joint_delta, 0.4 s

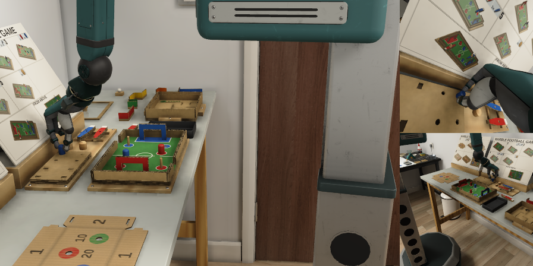R joints 15 76 96 -32 0, 591 -130 45, 5 -1 -100, 96 -27 5, 6, tips 15 31 124, 15 62 126, 7 43 74. Torso joints 844. Base. Camera -64 850 463, 27 -90 -33, -96 -28 -2

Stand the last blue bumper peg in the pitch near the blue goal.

R500500500500500494t501510497i502488497m500500497 B500500500
